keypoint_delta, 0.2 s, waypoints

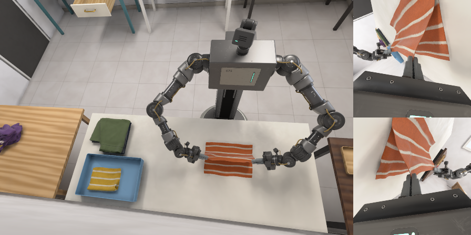R 35 1358 328, 84 54 -11, 49 -63 60, 2. L 345 1355 291, -84 53 8, 33 63 -70, 2. Base. Camera 2270, -11 90 43, 99 12 0

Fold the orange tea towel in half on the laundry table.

R502511484495509506492513497 L494511484508509505508513495 B500500500
